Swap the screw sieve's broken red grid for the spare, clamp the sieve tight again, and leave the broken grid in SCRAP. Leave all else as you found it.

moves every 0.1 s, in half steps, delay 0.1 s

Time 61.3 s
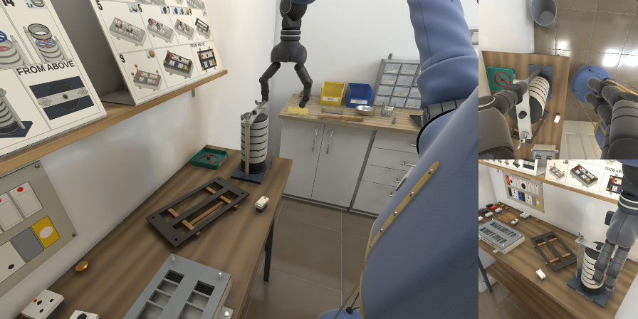C530 R537552445499600500594501465106t500434677i515562678m485563678e641453482

R437498486e440492489
R441498524e457502500
R475498554e495514513
R515498562t500496500e533518521
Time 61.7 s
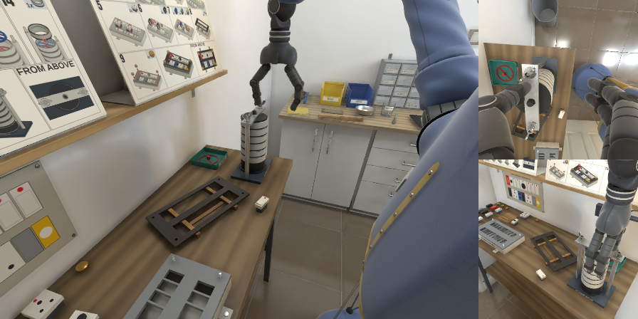C530 R527552441500600500594500465100t500440677i515562678m485563678e630450479

R549496538e559520521
R566496502t500498500e561516515
R551498462e535506503
R521498435t500502500e500494494
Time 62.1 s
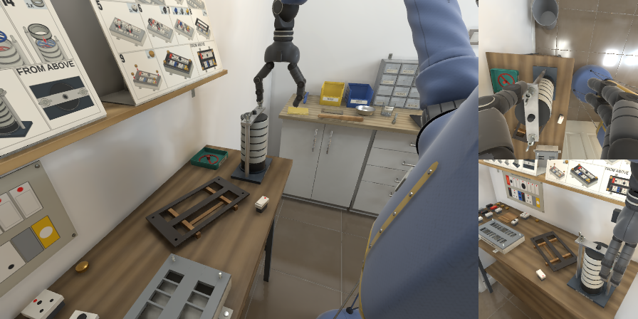C530 R534552450499600500594501466107t500433677i515562678m485563678e640453482

R480500436t500504500e460486487
R448500458e441486486
R437500501t500501500e445494494
R449498538498500499500e468506505
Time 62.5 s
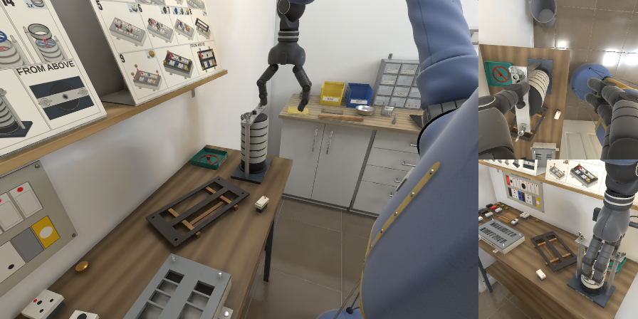C530 R532552439500600501594501465102t500438677i515562678m485563678e634450479

R490498558e511516517
R530498557t500497500e545520522
R559496525t500497500e561518519
R565496487e558514512
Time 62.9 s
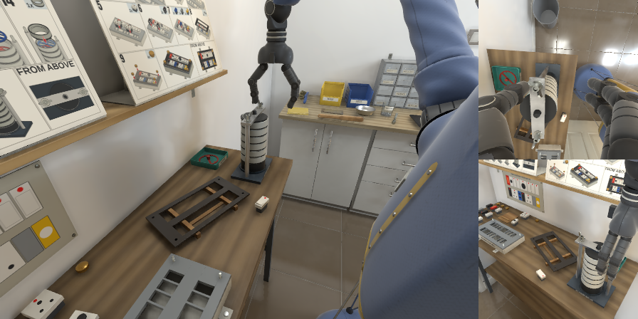C530 R529553449500600499594499465104t500436677i515562678m485563678e634452481

R541498449e524500499
R505498431t500503500e487490490
R464500443t500504500e452484486
R438500472
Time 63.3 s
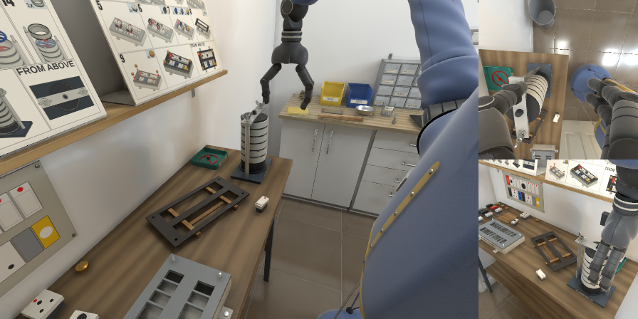C530 R537552443500600500593501464106t500434676i515562678m485563678e640452481

R440498517
R462498549
R507498560t500497500e525516518
R543498549t500496500e555518519
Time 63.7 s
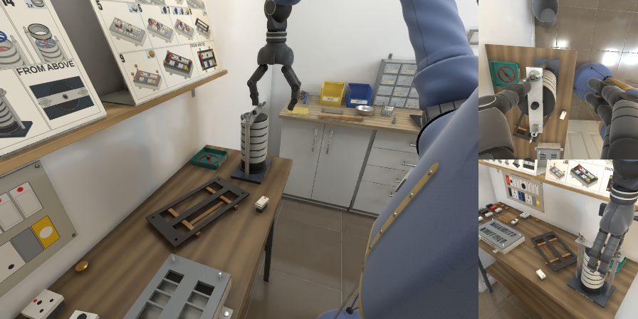C530 R526553444501600500594499465101t500439677i515562678m485563678e630451479

R562496511e563514514
R558498471
R528498440
R492498432t500503500
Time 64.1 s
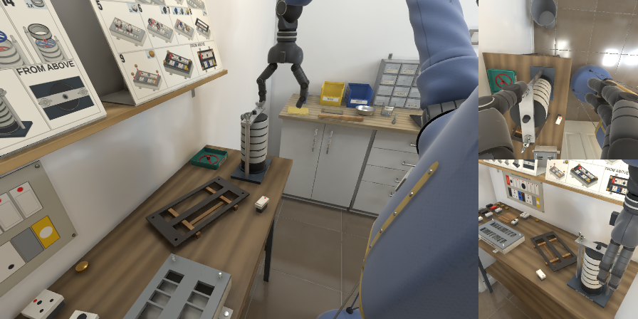C530 R536553448499600500594501465107t500433676i515562678m485563678e641453482

R454500452t500504500e448484484
R436500488e442488488
R449498527e468500500
R475498553t500497500
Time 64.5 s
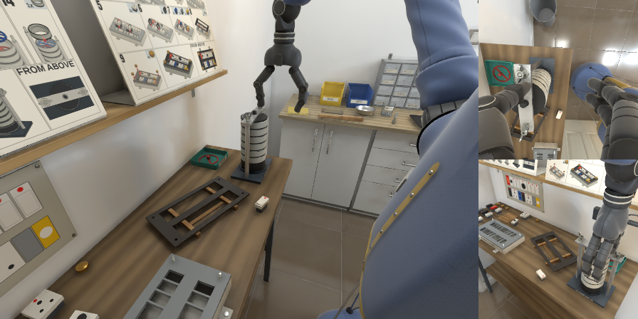C530 R530553439500600501594500465100t500439676i515562678m485563678e632450478

R497498542t500496500
hold
R501496498t500498500
hold
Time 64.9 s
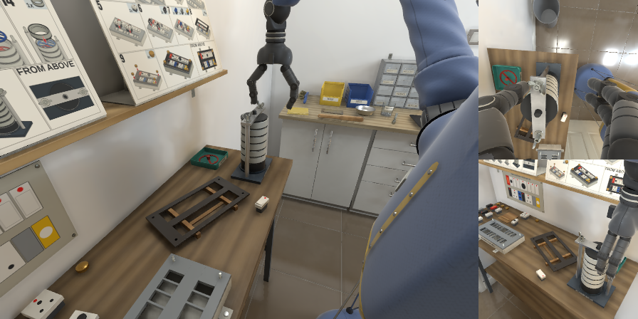C530 R527553447500600499594500465104t500436676i515562678m485563678e631451480

hold
R501498498t500501500
R510498506
R531498519
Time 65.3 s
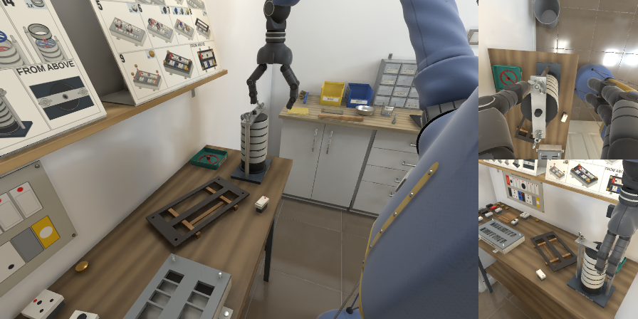C530 R527553447500600500594500465105t500435676i515562678m485563678e631451480

R544498519
R543498504
R532498489e529504503
R522496483t500503501
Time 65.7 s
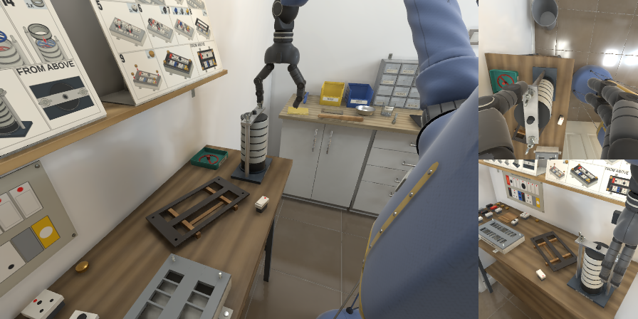C530 R534553451500600500594500465106t500434676i515562678m485563678e639454482

R512496485t500504501
R505498491
Rt500506500
Rt500506500
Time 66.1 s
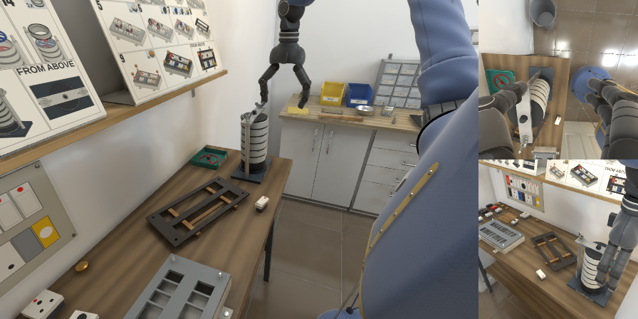C530 R537553449500600500593500464107t500433677i515562678m485563678e641453482

Rt500506500
R504496501t500506500
R510496513
R522496504
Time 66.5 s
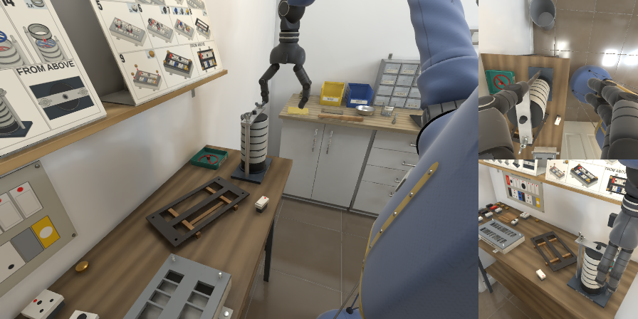C530 R537553449500600500593500464103t500437676i515562678m485563678e642453482

R534496473t500498500
R527494435t500496500e512492492
R500494406e478478481
R475494392e444474478
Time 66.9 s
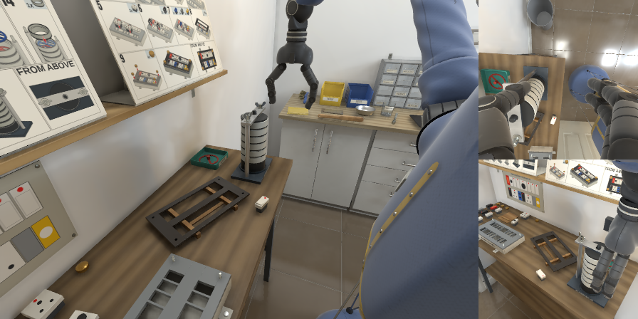C530 R542553445500600500594500465102t500438677i515562678m485563678e646454482

R461496390e420494497
R456496397e413498498
R452498402e414490484
R450498412e424484475
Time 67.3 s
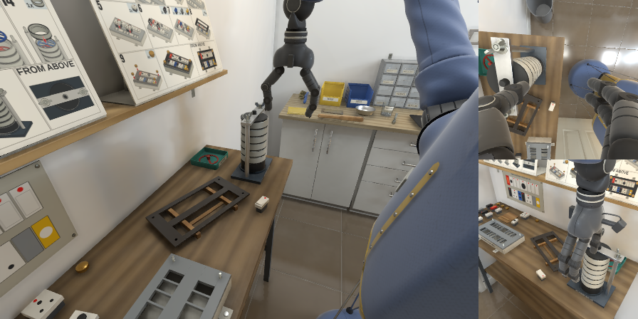C530 R536552423500600501594500465103t500436677i515562678m485563678e630449478

R450500429e432488476
R443498452e437492480
R432498470e436496482
R434498498e452502490
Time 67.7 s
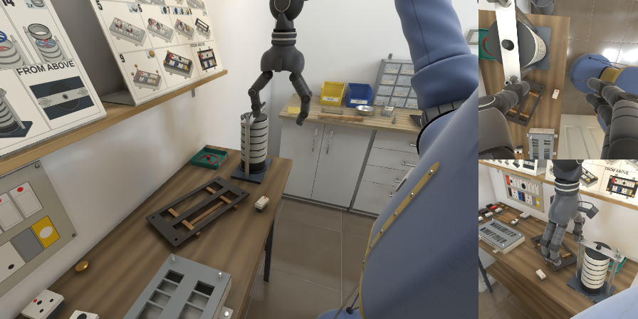C530 R525552409501600501594500465103t500436677i515562678m485563678e615445471

R452498535e481510505
R486498557e517514522
R530498557t500497500e550516532
R558498527e560512528
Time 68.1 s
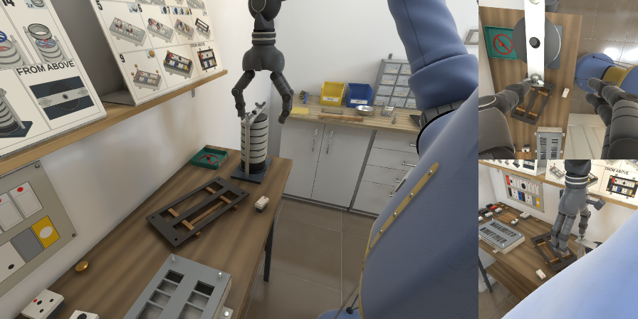C530 R515552414501600500594499465102t500437677i515562678m485563678e609446470

R566498485e549506517
R542498448e512496496
R500498429t500503500e469488480
R460500444t500504500
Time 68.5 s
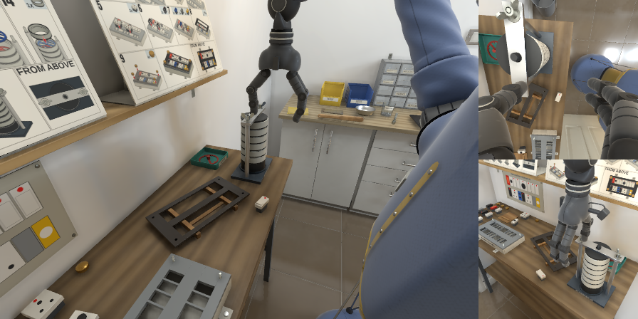C530 R526552414499600500594501465107t500433676i515562678m485563678e618446473

R434500481
R443500525
R473500558t500497500e507512516
R515498562t500496500e542512525
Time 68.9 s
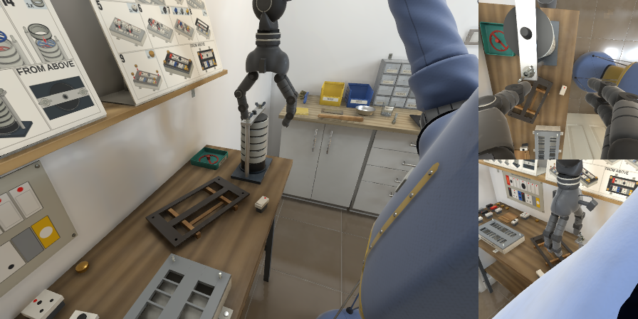C530 R516552409501600500594499465100t500439677i515562678m485563678e607445469

R553496540t500496500e562510528
R565496499
R553498458
R516498436
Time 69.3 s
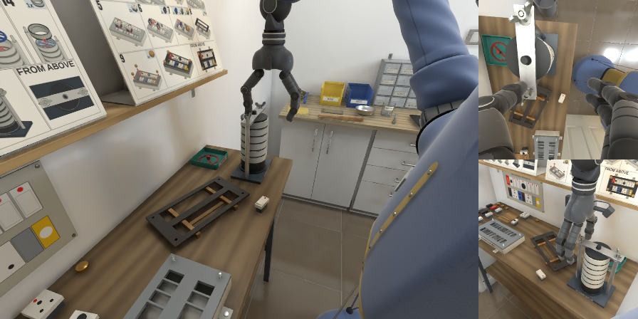C530 R523552418500600500594500465107t500433676i515562678m485563678e618447474

R473500436t500504501e451486472
R443500465e444490474
R434500509t500501500e457502490
R462498548e493512512
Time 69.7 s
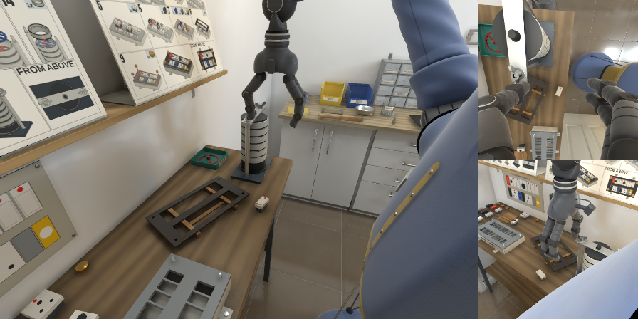C530 R520552407500600501593500465101t500438677i515562678m485563678e610444469

R503498565t500496499e532516528
R541498550e554514532
R566498513t500498500e559510525
R558496471e537502510
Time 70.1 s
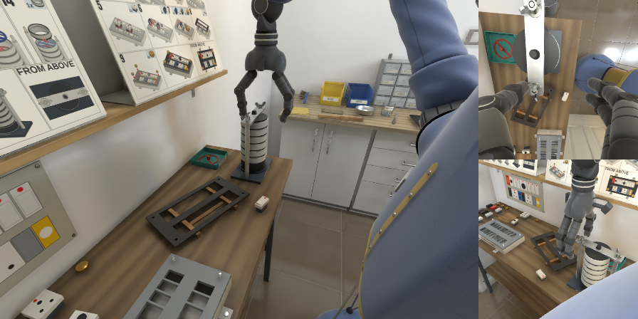C530 R518553418500600499594499465105t500435676i515562678m485563678e614446472

R530498439e497492490
R487500435t500503500e461488478
R449500454t500503500
R436500492
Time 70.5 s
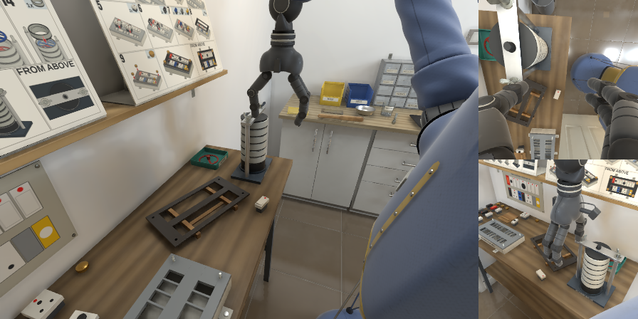C530 R525553409500600501593501464104t500435677i515562678m485563678e615445471

R449498536
R486498559
R529498558t500497500e551512528
R556498528t500497500
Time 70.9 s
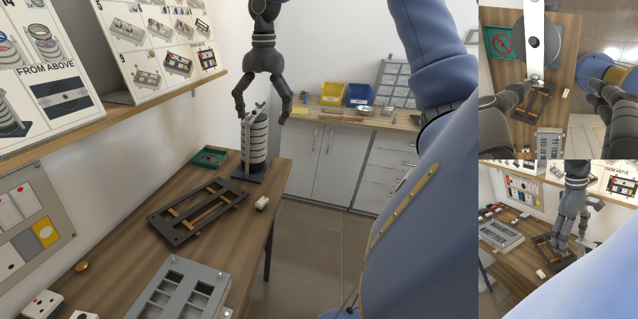C530 R515553414501600500594499465102t500438677i515562678m485563678e609446471

R562496483
R544498464t500502500
R521498474
Rt500504500
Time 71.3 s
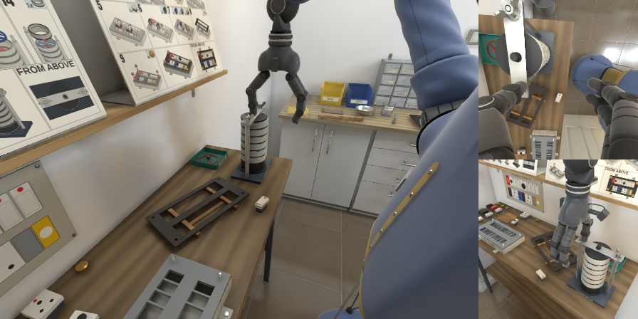C530 R526553415499600500594501465107t500433676i515562678m485563678e618446474

hold
Rt500503501
R499498485
R492498465t500501500e482492486
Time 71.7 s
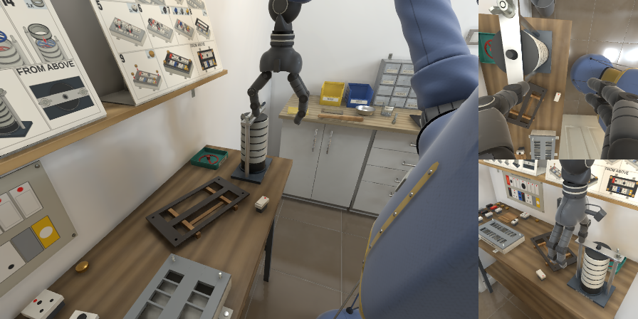C530 R526553414500600500594500465103t500436676i515562678m485563678e618446474

R479500455t500499500
R462500464500498500500
R455498485
R460498504t500497500
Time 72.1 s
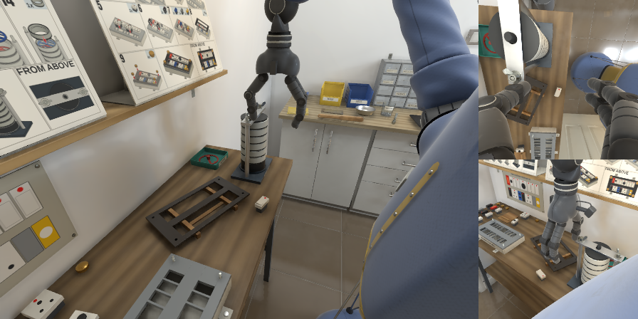C530 R522553407500600500594500465101t500438677i515562678m485563678e612444470

R473498513
R483498515t500495499
R490498509t500495499
Rt500494499
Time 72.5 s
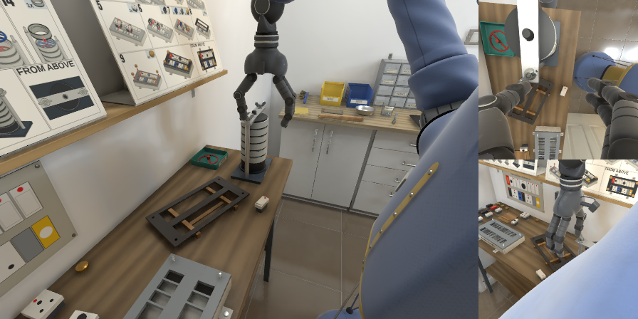C530 R516553409501600500594499465101t500439677i515562678m485563678e607445469

Rt500493499
hold
Rt500493500
R502494494e506496496
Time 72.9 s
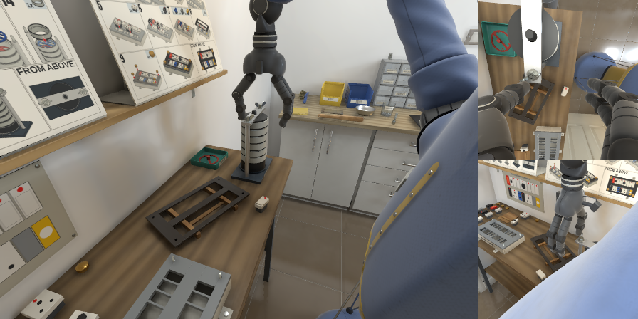C530 R515553410500600500594500466102t500438676i515562678m485563678e607445469

R504492484
R513484477t500496499
R526474472t500501500
R537464478t500504500
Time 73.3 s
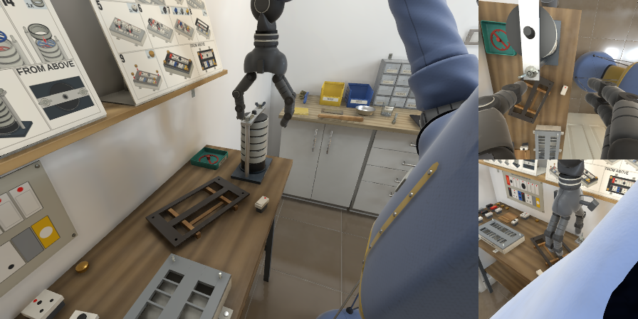C530 R516552408500600500594500465108t500432676i515562678m485563678e608444468

R540460492
R552458505e564492506
R570460512e584498511
R586460516t500491500i500510499m500509499e596504518
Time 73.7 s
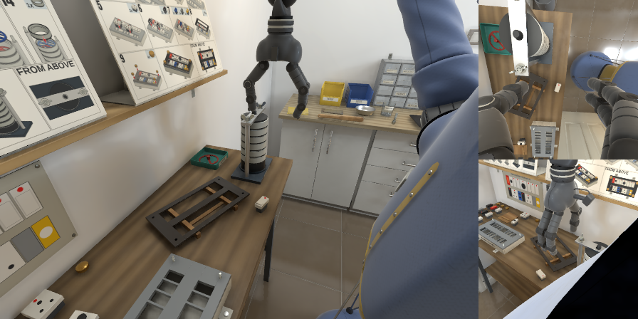C530 R525544406500600500594500465105t500435676i515562678m485563678e618442468

R592460516t500484500i500518499m500518499e600510519
R592460516t500484500e597510514
R590462516t500490500i500511500e597514510
R579468513t500495500i500504500m500503500e585514507
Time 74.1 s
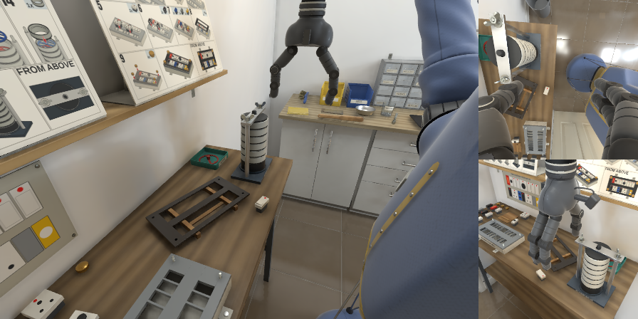C530 R543536410499600500594501465132t500422677i515577678m485577678e639443471

R564472512
R543482506t500499500
Rt500501500
Rt500501500
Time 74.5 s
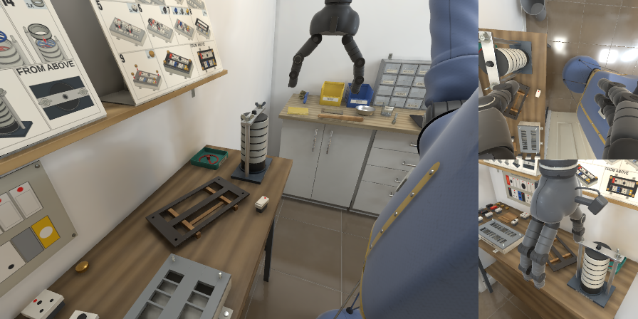C530 R557531413499600500594501465141t500417677i515581678m485580678e654446472

R499498497
hold
hold
hold
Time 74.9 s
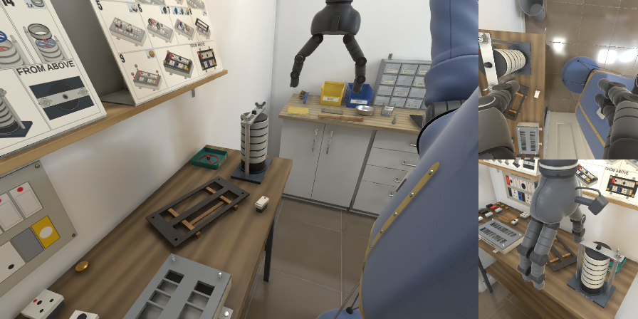C530 R557531413500600500594500465140t500418677i515581678m485580678e654446472

hold
hold
hold
hold
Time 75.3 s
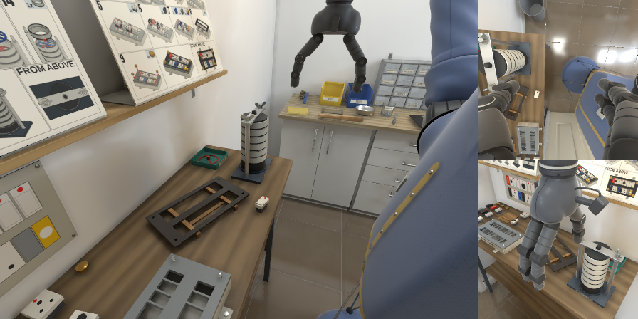C530 R558531413500600500594500465140t500418677i515581678m485580678e654446472

hold
hold
hold
hold
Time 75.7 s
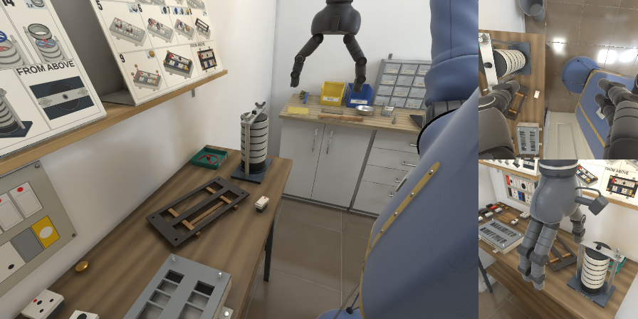C530 R558531413500600500594500465140t500418677i515581678m485580678e654446472

done
